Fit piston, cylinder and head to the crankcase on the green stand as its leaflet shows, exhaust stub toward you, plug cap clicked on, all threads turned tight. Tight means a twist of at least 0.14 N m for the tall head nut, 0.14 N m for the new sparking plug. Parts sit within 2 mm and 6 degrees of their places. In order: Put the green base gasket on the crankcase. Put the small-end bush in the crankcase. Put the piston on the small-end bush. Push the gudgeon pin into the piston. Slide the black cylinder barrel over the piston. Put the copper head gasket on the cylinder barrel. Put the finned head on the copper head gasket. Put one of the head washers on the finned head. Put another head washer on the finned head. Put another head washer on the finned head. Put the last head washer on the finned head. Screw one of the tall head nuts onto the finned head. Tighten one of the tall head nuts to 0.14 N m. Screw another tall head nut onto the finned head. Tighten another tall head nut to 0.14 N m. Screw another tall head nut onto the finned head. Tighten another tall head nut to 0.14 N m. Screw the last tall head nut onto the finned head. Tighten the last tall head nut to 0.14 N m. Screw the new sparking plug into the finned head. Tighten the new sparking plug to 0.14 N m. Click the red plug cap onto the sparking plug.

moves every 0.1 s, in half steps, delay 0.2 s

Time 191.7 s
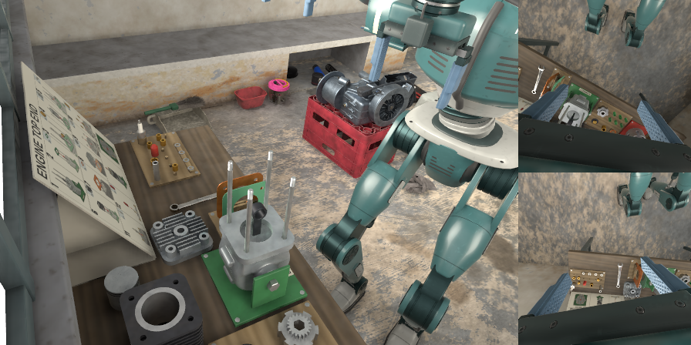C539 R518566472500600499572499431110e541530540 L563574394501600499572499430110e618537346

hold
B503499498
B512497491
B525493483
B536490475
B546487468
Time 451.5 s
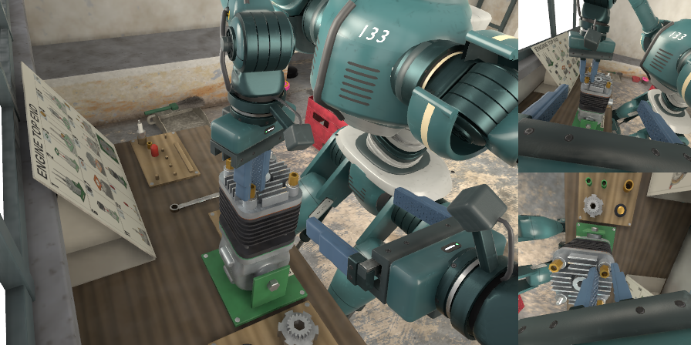C539 R502596353500600498433498426023e484522425 L530576326455526586589500546109e623576306

R500500500500456500500
R500500500501416501500e483520500
R499500499500398503500
R500500500499396501500e482522501
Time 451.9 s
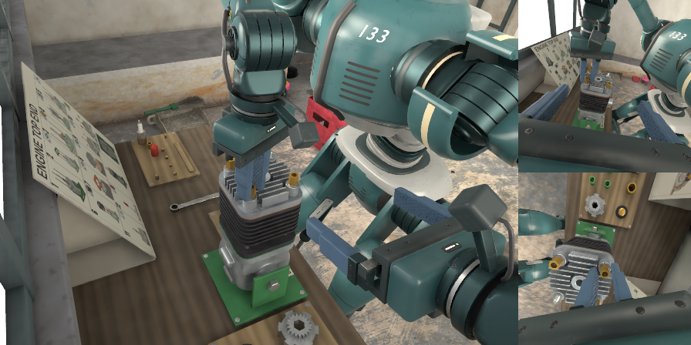C539 R502596353500600497444497417022e483523425 L530576326455526586589500546109e623576306

R500500500501396501500
R500500500501396501500
R500500500501396501500e484522499
R500500500500394503500
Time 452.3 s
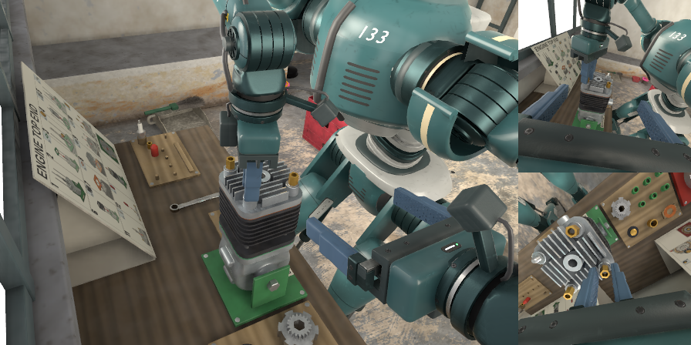C539 R502596353499600497520497402022e479529425 L530576326455526586589500546109e623577306

R500500500500396503500
R500500500501396501500e490522499
R500500500501394501500
R500500500500394503500
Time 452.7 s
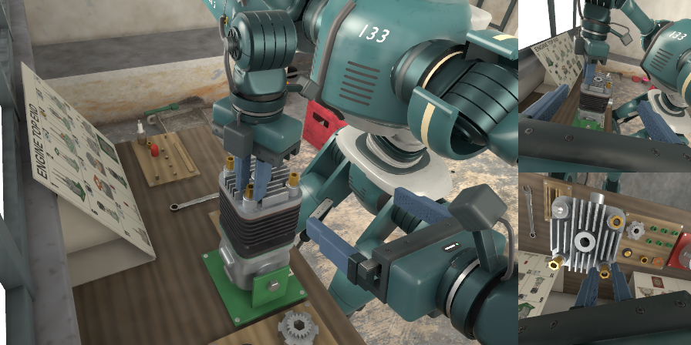C539 R502596353499600497584499446022e475534425 L530576326455526586589500546109e623576306

R500500500500396503500e493516499
R501500499501394501500
R501500499501394501500
R500502500500394503500e494514500
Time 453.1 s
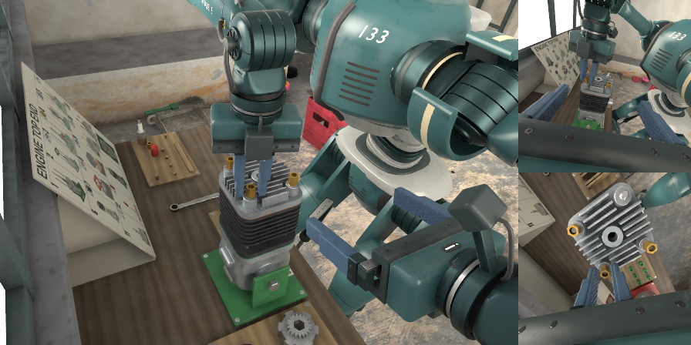C539 R502596353499600497597501523022e473539424 L530576326455526586589500546109e623577306

R500502503500396503500
R501500501500396503500
R500500500501396501500e497514497
R499500499501396501500
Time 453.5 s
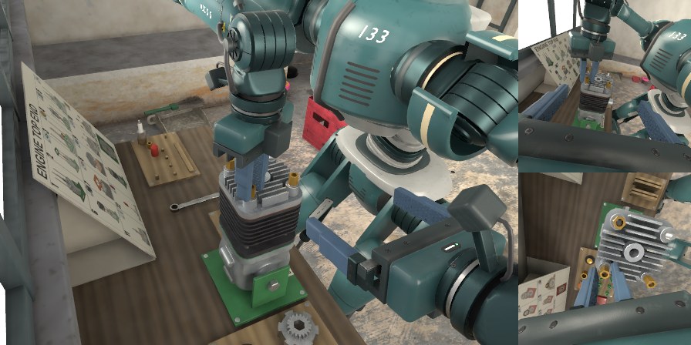C539 R502596353499600497550503586022e472543424 L530576326455526586589500546109e623577306

R501500499500394503500
R501500501500394503500e499512496
R501500501500396503500
R500500500500396503500
